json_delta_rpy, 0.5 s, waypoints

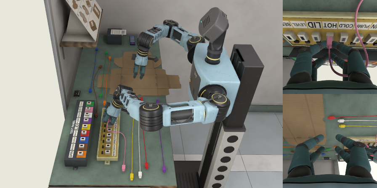R 376 -229 182, 16 1 -99, 1 100 1, 28, tips 18 -22 131, 19 22 131, -19 22 131, -19 -22 131. L 538 19 60, 41 -4 -91, 2 100 -4, 4, tips 18 9 129, 19 -12 130, -19 -4 128, -19 5 128. Base. Camera 427 1132 1173, -4 -77 -64, -100 3 4

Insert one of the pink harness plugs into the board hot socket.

{"right": {"position": {"x": 2.0, "y": -0.6, "z": -0.7}, "rotation": {"roll": 0.1, "pitch": 0.2, "yaw": -0.1}, "thumb": {"thumb_x": 0.0, "thumb_y": 0.5, "thumb_z": -0.1}, "index": {"index_x": 0.0, "index_y": 0.1, "index_z": 0.0}, "middle": {"middle_x": 0.0, "middle_y": -0.3, "middle_z": 0.1}, "ring": {"ring_x": 0.0, "ring_y": 0.3, "ring_z": 0.0}}, "left": {"position": {"x": 0.0, "y": 0.0, "z": -2.0}, "rotation": {"roll": 0.3, "pitch": 0.1, "yaw": 0.0}, "grip": 0.00, "thumb": {"thumb_x": 0.4, "thumb_y": -28.2, "thumb_z": -18.3}, "index": {"index_x": 0.0, "index_y": 42.1, "index_z": -35.1}, "middle": {"middle_x": 0.0, "middle_y": 36.2, "middle_z": -32.4}, "ring": {"ring_x": 0.0, "ring_y": -35.7, "ring_z": -31.4}}, "base": {"forward": -0.2, "left": 0.1, "turn_left": 0.0}}
